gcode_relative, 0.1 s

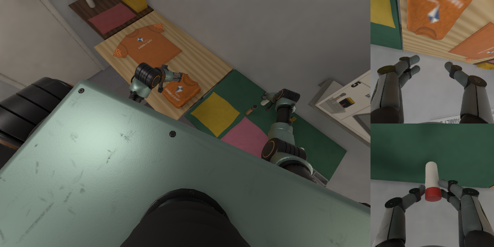R 700 -297 102, 53 -6 -85, 12 99 0, 23, tips 0 -20 145, 12 19 146, -12 20 146. L 486 278 275, 71 0 -71, 0 100 0, 50, tips 0 34 146, 12 -33 147, -12 -33 147. Base. Camera 102 23 817, 28 13 -95, 43 -90 0

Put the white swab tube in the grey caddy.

T1 G91 G1 X-18.5 Y-11.7 Z2.9 A0.1 B-0.1 C-4.6 S7.7
